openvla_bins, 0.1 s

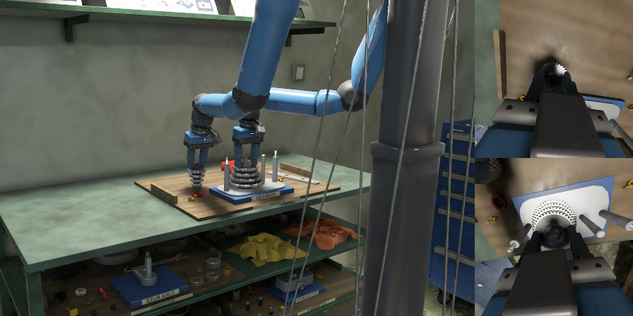R 29 14 1554, -7 95 31, 82 -12 56, 56. L -145 23 1615, -16 89 42, 82 -12 56, 37. Base. Camera 483, 1 -98 -22

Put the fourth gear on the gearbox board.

128 128 128 128 128 128 44 128 128 128 128 128 128 124 128 128 128
